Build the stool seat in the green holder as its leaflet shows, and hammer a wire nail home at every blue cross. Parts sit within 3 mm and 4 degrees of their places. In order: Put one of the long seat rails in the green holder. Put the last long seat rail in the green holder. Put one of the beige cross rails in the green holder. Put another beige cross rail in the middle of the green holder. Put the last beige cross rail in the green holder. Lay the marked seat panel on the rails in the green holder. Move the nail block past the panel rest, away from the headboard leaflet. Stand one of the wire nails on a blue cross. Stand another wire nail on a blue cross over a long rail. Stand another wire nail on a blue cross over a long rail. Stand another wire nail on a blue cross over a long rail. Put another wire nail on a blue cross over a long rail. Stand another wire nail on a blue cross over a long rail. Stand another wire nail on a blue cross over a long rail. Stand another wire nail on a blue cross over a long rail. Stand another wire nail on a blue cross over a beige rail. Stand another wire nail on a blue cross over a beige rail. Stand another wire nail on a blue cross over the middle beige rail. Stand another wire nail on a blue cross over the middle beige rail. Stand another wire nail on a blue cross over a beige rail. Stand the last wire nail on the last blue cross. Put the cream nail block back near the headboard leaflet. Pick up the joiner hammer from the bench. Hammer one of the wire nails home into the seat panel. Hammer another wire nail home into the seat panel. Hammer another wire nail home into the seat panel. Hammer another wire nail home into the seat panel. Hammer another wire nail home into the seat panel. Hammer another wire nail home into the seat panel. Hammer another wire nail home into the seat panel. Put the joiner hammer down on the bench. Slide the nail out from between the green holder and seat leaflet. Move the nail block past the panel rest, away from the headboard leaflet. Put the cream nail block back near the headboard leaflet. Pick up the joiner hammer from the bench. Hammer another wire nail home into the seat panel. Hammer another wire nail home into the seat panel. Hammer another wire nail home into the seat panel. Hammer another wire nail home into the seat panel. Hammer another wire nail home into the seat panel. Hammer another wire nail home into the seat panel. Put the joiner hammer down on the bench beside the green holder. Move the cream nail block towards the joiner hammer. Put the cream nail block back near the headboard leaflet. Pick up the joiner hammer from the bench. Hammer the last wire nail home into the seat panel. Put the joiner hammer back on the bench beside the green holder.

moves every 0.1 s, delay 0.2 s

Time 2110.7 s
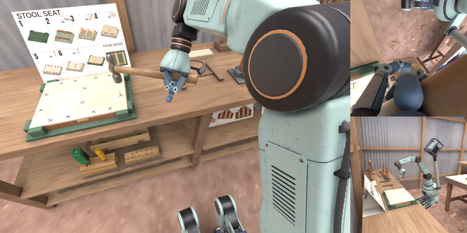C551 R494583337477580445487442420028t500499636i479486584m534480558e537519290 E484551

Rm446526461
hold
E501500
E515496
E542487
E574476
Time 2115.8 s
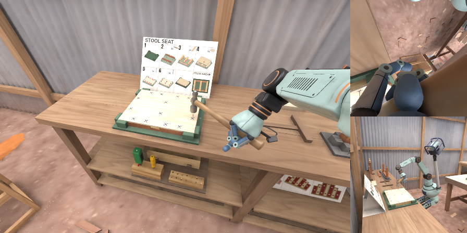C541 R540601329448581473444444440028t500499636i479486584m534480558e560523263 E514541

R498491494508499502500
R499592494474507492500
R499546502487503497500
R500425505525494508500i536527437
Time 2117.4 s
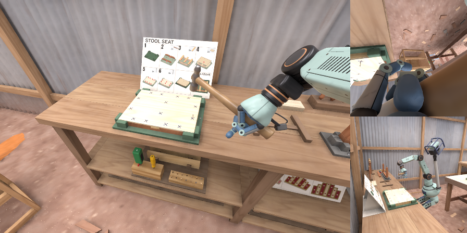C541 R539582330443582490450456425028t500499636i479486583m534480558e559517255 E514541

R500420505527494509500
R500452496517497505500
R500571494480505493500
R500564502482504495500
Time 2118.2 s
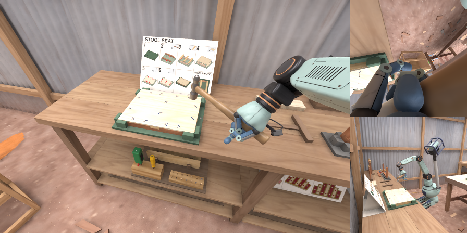C541 R539584329443581487450454427028t500499636i479486583m534480558e559519257 E514541

R501533503491502498500
R502468502512498504500
R500478500507499502500i536526437
R500504502499501499500
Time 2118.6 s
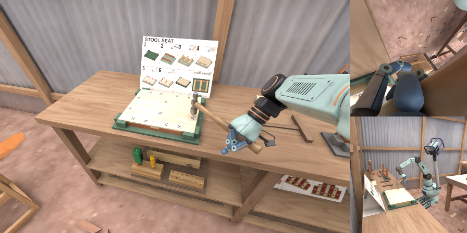C541 R539604327446580474444443440027t500499636i479486584m534480557e560523262 E514541

R500511501497501499500
R500506499499500500500
hold
hold
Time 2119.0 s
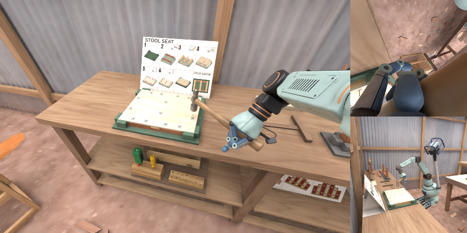C541 R539602328447581475444444439028t500499636i479486583m534480557e560523263 E514541

R500498500503500501500
hold
hold
R501499500503500501500
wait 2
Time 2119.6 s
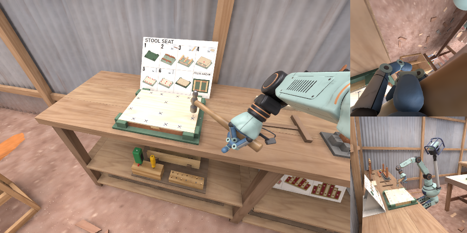C541 R539602328447581474444444439028t500499636i479486583m534480557e560523263 E514541

R500448501518495506500
R500417501527492509500
R500492495504499502500
R499592494473507492500
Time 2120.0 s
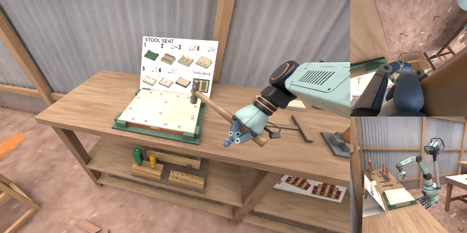C541 R539588329444581483450450429028t500499636i479486583m534480557e560520258 E514541

R499545501487503497500
R501424505525494509500
R501443498519496505500i535527437
R500562494483504493500
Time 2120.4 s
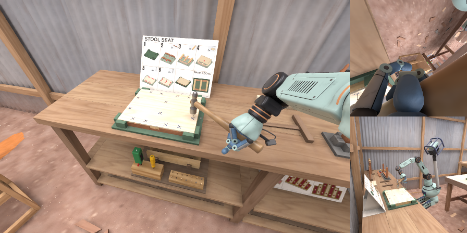C541 R539597327445580476448445435028t500499637i479486583m534480557e560523261 E514541

R499572501479505494500
R500457505514497506500
R501422500526495508500
R500522494496502497500
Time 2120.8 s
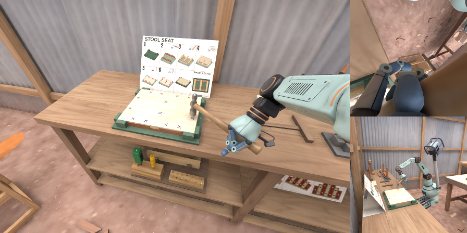C541 R539601326446580473446442439027t500499637i480486583m534480557e560523262 E514541

R500585498475506492500
R500498504502499502500
R501414504529494509500i535527438
R500484496507499501500
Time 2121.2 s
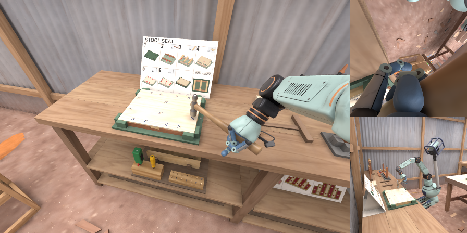C541 R539605326447580471444441441027t500499636i480486583m534480557e560524263 E514541

R499587495475506492500
R500535503491502498500
R501419505527494509500
R500453497515497504500
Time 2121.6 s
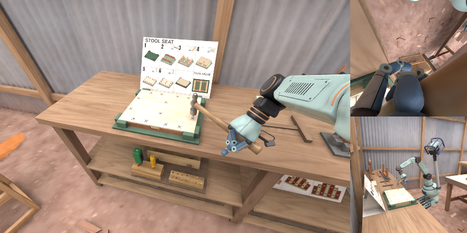C541 R539604327447580472444442440027t500499636i480486583m534480557e560524264 E514541

R499571493479505493500
R499564501481504495500i535526438
R501445505518496506500m446527463
R502430499
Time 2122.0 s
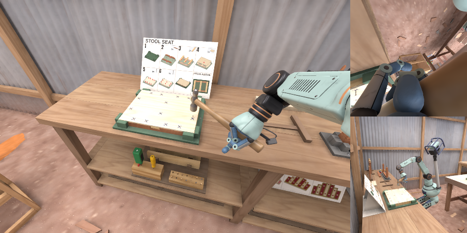C541 R539606326447579470445441441027t500499637i480486582m534480557e560522261 E514541

R500536494491502496500
R499582499476505493500
R500487504505499503500
R502416503528495509500
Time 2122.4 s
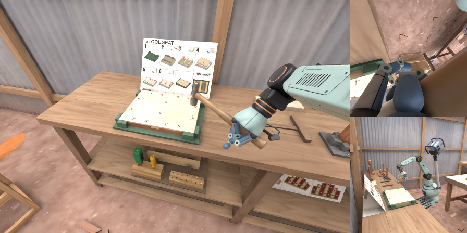C541 R539596328446581478447447434027t500499636i480487582m534480557e560521261 E514541

R500496495503500499500
R499587495475506491500
R500523503495501499500m446527463
R501417506528494510500
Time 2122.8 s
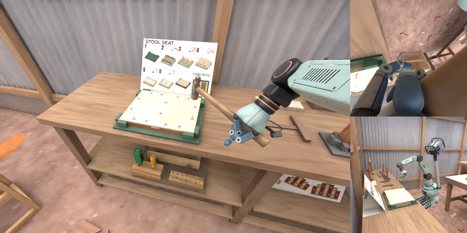C541 R539599327447581475446445436026t500499636i481488581m534480556e559519258 E514541

R500461497513498504500
R499578493477506492500
R500556501484503495500
R501433506522495508500
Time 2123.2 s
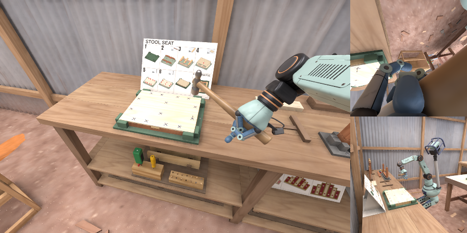C540 R539595328445581479447447434026t500499636i481488581m534480556e559518258 E514541

R501435499521496506500
R500548493487503494500
R499578499477505493500
R500472505510498504500
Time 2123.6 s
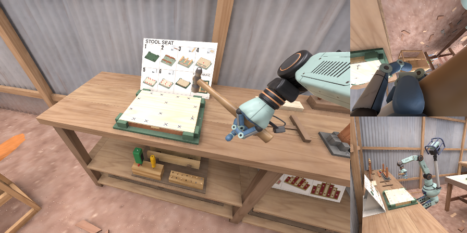C540 R539591329445581482449449431026t500499636i481488580m534480556e559518257 E514541

R502419502528495509500
R500509494500501499500m446526464
R499586496475506492500
R500512504498500500500
